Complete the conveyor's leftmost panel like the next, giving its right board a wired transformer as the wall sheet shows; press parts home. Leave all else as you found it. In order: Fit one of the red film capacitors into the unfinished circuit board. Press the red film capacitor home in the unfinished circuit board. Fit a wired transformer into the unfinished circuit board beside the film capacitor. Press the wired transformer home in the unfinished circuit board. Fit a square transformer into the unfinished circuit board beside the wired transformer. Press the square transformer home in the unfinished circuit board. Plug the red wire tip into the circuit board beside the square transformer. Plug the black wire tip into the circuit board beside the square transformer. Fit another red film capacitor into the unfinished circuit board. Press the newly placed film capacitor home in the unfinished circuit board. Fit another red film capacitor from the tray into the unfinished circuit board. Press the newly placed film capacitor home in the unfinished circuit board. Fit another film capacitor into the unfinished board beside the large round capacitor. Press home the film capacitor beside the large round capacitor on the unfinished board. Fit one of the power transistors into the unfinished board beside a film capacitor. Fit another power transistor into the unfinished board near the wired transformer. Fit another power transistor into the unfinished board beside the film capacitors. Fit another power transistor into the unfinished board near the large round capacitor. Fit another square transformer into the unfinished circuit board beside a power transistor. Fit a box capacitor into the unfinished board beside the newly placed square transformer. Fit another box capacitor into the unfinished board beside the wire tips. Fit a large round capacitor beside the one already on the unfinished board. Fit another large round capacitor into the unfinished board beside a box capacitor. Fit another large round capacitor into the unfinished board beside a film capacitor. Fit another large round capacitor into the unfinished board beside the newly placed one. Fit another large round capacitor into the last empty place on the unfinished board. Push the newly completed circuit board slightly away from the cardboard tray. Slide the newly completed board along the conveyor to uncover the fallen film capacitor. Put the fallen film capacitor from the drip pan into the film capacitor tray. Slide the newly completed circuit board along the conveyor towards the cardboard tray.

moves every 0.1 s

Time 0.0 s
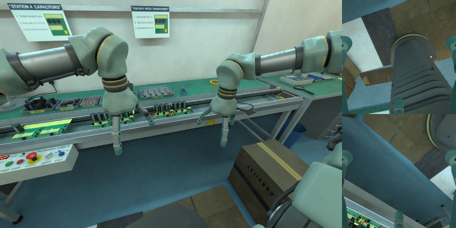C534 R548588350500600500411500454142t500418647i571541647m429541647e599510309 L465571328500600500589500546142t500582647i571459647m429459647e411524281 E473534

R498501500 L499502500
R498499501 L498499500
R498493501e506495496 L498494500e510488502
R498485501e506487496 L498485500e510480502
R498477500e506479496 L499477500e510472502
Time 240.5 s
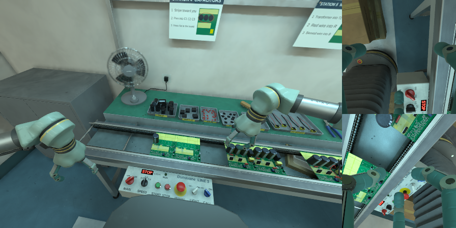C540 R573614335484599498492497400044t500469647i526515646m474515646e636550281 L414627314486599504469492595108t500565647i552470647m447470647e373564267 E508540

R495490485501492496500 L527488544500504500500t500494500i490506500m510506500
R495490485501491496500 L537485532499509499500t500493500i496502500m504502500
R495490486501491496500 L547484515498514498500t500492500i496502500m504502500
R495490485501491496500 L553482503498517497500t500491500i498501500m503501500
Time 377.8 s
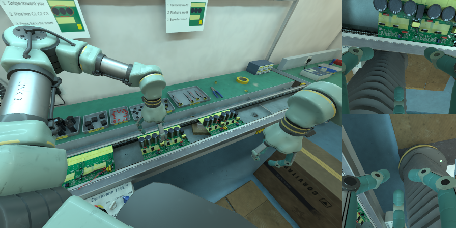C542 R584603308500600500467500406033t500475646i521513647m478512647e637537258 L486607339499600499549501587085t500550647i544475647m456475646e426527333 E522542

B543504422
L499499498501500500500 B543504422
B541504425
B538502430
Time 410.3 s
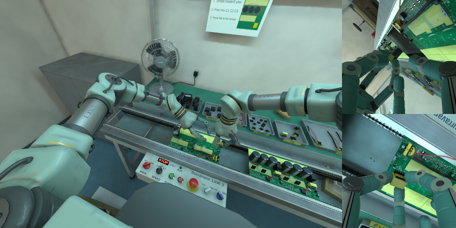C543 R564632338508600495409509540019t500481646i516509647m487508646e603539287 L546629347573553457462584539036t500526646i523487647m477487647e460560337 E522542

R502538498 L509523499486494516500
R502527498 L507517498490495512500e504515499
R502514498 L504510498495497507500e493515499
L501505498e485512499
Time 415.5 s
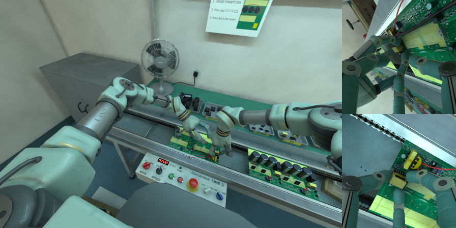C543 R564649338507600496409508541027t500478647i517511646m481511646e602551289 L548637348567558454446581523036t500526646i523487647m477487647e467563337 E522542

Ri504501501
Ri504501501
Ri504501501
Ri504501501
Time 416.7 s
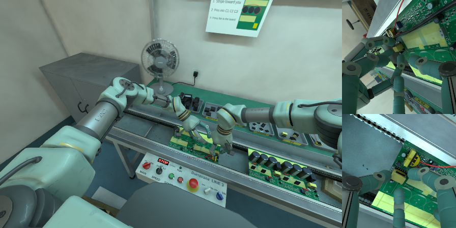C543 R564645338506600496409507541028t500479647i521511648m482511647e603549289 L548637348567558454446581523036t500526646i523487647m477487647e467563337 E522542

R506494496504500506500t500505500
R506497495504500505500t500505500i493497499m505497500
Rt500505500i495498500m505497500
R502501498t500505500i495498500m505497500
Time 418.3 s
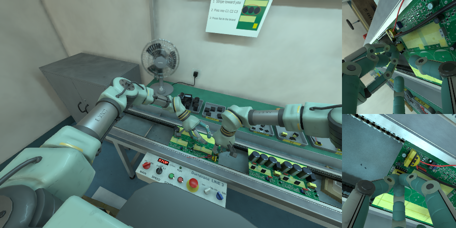C543 R564645337500600501409500541000t500492647i507503647m494503648e608549286 L548637348567558454446581523036t500526646i523487647m477487647e467563337 E522542

Rt500527482i468482472m532482471
Rt500538468i457476449m542476448
Rt500539465i457476445m543475444
Rt500538466m543475445
Ri458476446
R502503497t500537467
R502501497
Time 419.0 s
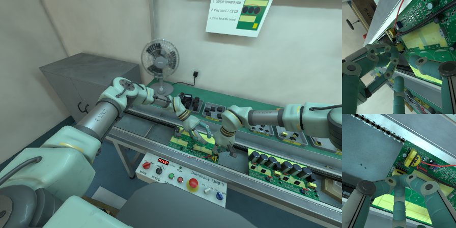C543 R564645337500600501409500541000t500495646i505503646m496503647e608549286 L548637348567558454446581523036t500526646i523487647m477487647e467563337 E522542

R502496497
R502491498t500533472i461478455m539477454
R502491499t500527478i466481465m535480464
Rt500522484i471484474m529483473
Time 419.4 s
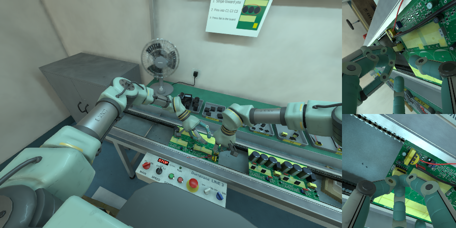C543 R564642337500600501409500541000t500495646i505503647m496504647e608547285 L548637348567558454446581523036t500526646i523487647m477487647e467563337 E522542

Rt500516489i478488482m522487481
Rt500510493i486492489m515491489
Rt500503497i494496495m506496495
R502498498500499500500t500499499i499499498m502498498 L500499498t500504500i503498500m497498500
R503484498500495501500t500482505i514508505m486507505 L497487500t500513500i511494500m490494500
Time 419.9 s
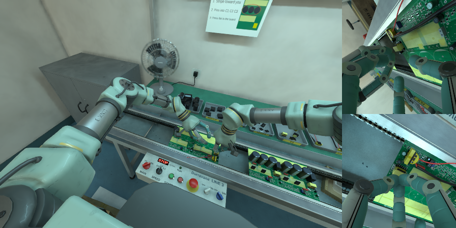C543 R564642337500600500409500540000t500492646i507503646m494503646e608547285 L548637348567558454446581523037t500526646i523487647m477487647e467563337 E522542

R505469498500490502500t500451508i545526508m455526508 L492475503501500501500t500504500i503498500m497498500
R508466499501481504500t500432502i563537501m436537501 L489470501505500502500t500509500i508495500m492495500
R511473498501474506500t500442496i555532495m444532495 L488475495510501505500t500513500i512493500m488493500
R513480498502469507500t500465492i532519491m467519491 L488483489515502507500t500522500i519489500m481489500e464470498
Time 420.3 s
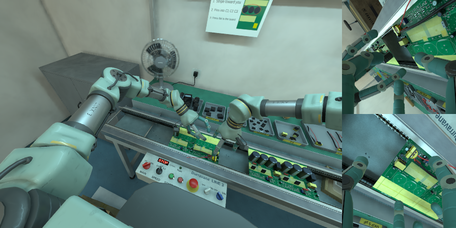C543 R566631337496600501402496520123t500430651i561534652m440534652e613541282 L544628349566562457444578528058t500538647i532481647m468481647e462553338 E522542

R513481499502468508500m487507494 L489490486518503509500t500526500i523487500m477487500e466474497
R513482499503468507500t500496498i503502498m496502498 L489495484519503510500t500527499i525486499m475486499e469475496
R512481499504468507500m499500499 L490496483520504511500t500527500i525486499m475486499e474475495
R512481498505468507500 L490495483520504511500t500521500i519489499m481489499e479472494
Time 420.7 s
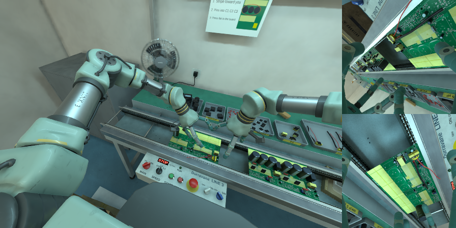C543 R569624337487599500402487485142t500417646i572541647m427541647e619539277 L540625345558576470438565544114t500566647i556468647m444468647e458539336 E522542

R511481498506467508500m501502499 L491496482519505512500t500512500m486492499e484472493
R510481498507467508500t500501500m499505498 L492496483519505512500m489496498e491468491
R510481499508467508500i499500500 L492498483518505514500m491500498e498468490
R510480499509467508500m495511496 L491499483517504515500m496503500e504467488
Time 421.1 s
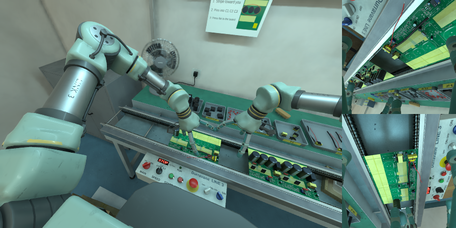C543 R574617337477597500420481443142t500417646i572541647m433529649e624539272 L534623339544589490435540564142t500583647i571459646m426449643e464523332 E522542

R509478499510468508500m493515495 L491500484516504515500m499510502e505472488
R507480498509472508500m491518494 L491503486513502514500t500499500m505515506e499483492
R506483498508479507500m489520493 L492505490510501513500m512521511e491495498
R503488499505487506500m487522492 L494507495m520526516e483504504
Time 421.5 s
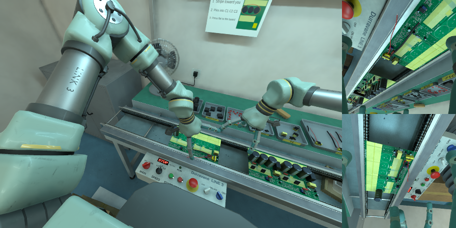C543 R577612337471596500445484418141t500418646i571541647m435528650e627539270 L531620335534594505436519575142t500582647i571459646m409440630e473511326 E522542

Rm486524490 L496509499501497508500m528531520e480509507
Rm485526489 Lm534535522e479511508
Rm484527488 Lm540536523
Rm483528487 L497512499m544539522
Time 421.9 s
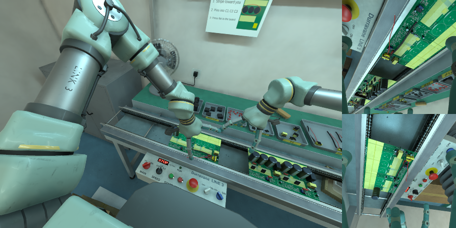C543 R577611337471596500448485416142t500418646i571541647m434530649e627539270 L531619334534594507438517577142t500582647i571459646m409443632e473510325 E522542

Rm482528486 Lm547542521
R500491497m482529485 L496514500498494509500m550545519
Rm482529483 Lm551546518
Rm482530482 Lm550546517
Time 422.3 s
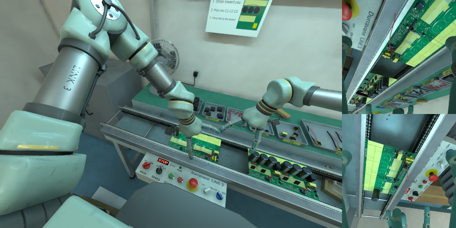C543 R577612337473596500447486416142t500418646i571541647m432534649e627539270 L532618334536593507439517578142t500582647i571459646m415446636e472510325 E522542

R500490498m481530481 L495515500m548546516
R502492497m480531481 L492507501m547547515e472512509
R504494496m480531480 L489499502m546547514e462512509
R509495496 L481496503e451513509
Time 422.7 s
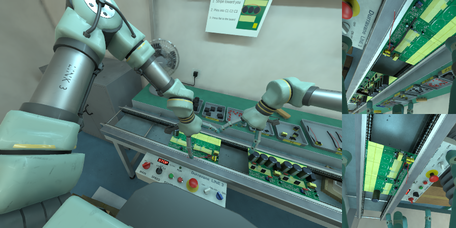C543 R577612337474596501447486416142t500418646i571541647m428539647e627539270 L531616334536593508439517578142t500582647i571459646m419448640e469510326 E522542

R514495496m487527482 L474500504m541546511e446516508
R517492496m493522486 L474513505e450524511
R517490495m502516493 L479527505e458534515
R515488495m510512500 L490534505m543553514e471538517
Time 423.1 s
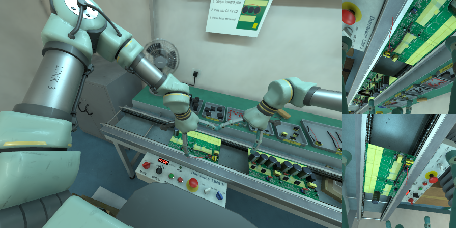C543 R579613337474597500447486417142t500418646i571541647m410553633e627539270 L527613335535593508441516579142t500582647i571459646m414444635e461513328 E522542

R512488496m512503505 L502532503m533539512e478538516
Rm514485513 L513515499m487486498e481524509
R502501499m512481513 L508507498m476470496e476513504
Rm509485509 Lm478472494e470508502
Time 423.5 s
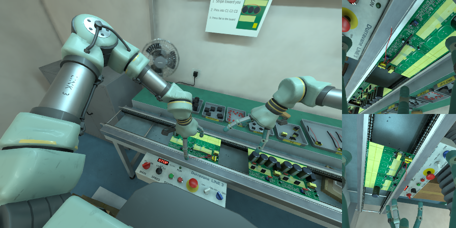C543 R582609336468595501450484415142t500418646i571541647m426553642e630539266 L526622336528596507434514574136t500581647i571459647m441475652e463522331 E522542

Rm503489505 Lm488484495
hold
Rm499496501
Rm500498500
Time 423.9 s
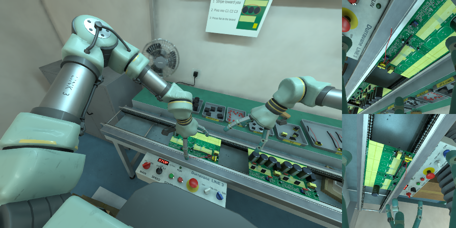C543 R582609336467594501450484415142t500418646i571541647m429542647e630540266 L526622336527596507433514573142t500582647i571459647m429460647e463522332 E522542

R502502499 L502501499
hold
hold
L501501499
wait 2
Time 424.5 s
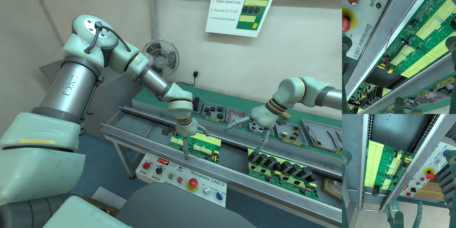C543 R582609336467594501450484415142t500418646i571541647m429541646e630540267 L526622336527596507433514573142t500582647i571459647m429460647e463522332 E522542

hold
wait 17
L502503498501506502500t500491500i493504500m507504499e469511503
L503505498503512503500t500488500i489506500m510505499e471515504
L504507498504516504500t500489500i490506500e472517505
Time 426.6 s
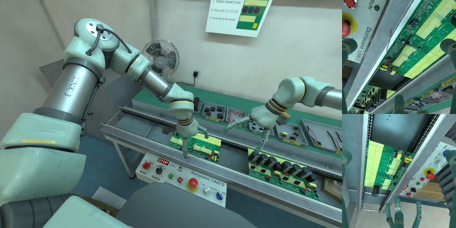C543 R582609337467594501450484415142t500418646i571541647m429541646e630540267 L527623336526596506440511579129t500572647i563464647m437464647e463524332 E522542

L504507498504517504500t500492499i491505499m509505499e471518505
L505507497504517504500t500494500i490506500m510506500e470520506
L504507497504517503500t500495500i490506500m511506500e470519505
L504507498503517503500t500494500i489506500m511506500e470519505
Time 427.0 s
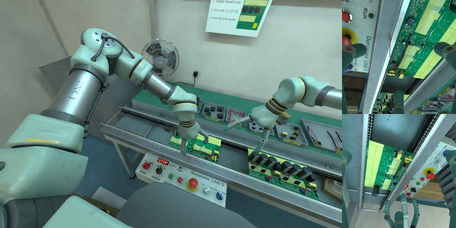C543 R582609337467594501450484415142t500418646i571541647m429541646e630540266 L528625335523597506458504591107t500565647i552470647m448470646e464529334 E522542

L504507498503517503500t500493500i490506500m511506500e472517504
L504507498503517504500t500492500i490506500m511506500e476513503
L505507497503517504500t500492500i490506498m511506498
L505507497503517504500t500492500i490506495m510506494
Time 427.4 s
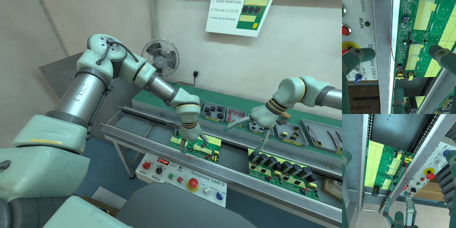C543 R582609336467594501450484415142t500418646i571541647m429541646e630540266 L529628334519598505479499598082t500555647i540477646m461477645e466532335 E522542

L504507497503517503500t500491500i490506491m510506490
L504506498503517503500t500491500i488507488m511507488
L504506498502517503500t500489496i490506491m510506492
L504507498502517503500t500488491i490505494m510506495e478508503
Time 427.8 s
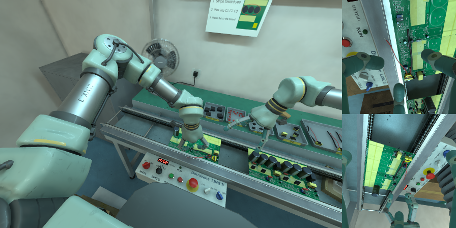C543 R582609336467594501450484415142t500418646i571541647m429541646e630539267 L530630334517599504502496600053t500543645i527485634m474485634e470532335 E522542

L504507498502517503500t500488489i491505498m509505499e476512504
L504507498503517503500t500488489i489506499m511506499e477511504
L504507498502517504500t500490494i495503500m505503500e478509504
L504507497502518504500t500492497i495503500m505503500e481505503
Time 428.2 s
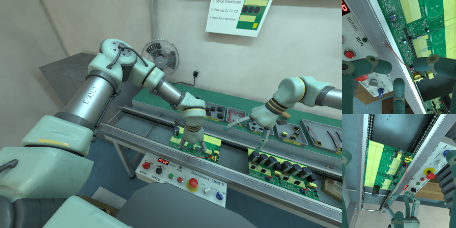C543 R582609337467594501450484415142t500418646i571541647m429541646e630540266 L531632333513599503524494597029t500529633i517490633m483490633e472535335 E522542

L505507497502518503500t500494499i497502500
L505506498502517503500t500495500m502501500
L504506498501517503500t500495500
L504507499501517503500t500493500
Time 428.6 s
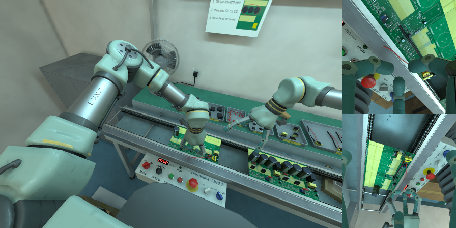C543 R582609336467594501450484415142t500418646i571541647m429541646e630540267 L532634333510599502545493589021t500522633i515492633m485491633e476535335 E522542

L504507498501517503500
L504507498501517503500t500499499i499501499m501501499
L504506498501517503500t500498498i495503497m505503497e477507505
L504507498501518503500t500498500i500500499m501500500e476512506
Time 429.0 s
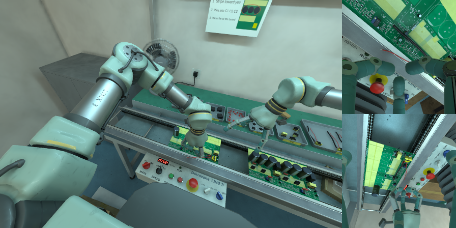C543 R582609337467594501450484415142t500418646i571541647m429541646e630540267 L533637332507600502564494577015t500518632i512493631m487493632e479536334 E522542

L504507498501518503500t500496499i496502498m504502498
L504507498500517503500t500499501i502498501m498499501
L504506498500517503500
L504507498500517503500
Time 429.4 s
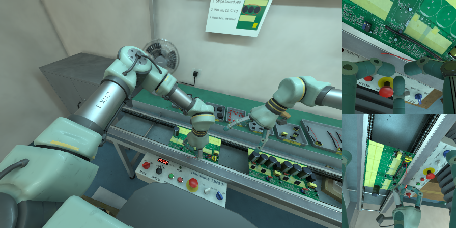C543 R582609336467594501450484415142t500418646i571541647m429541646e630539267 L534639332503600501580497560015t500516632i513492632m487492632e482539334 E522542

L504507498500518502500
L504507498500517502500i501500501
L504507498500517502500
L504506498500514502500
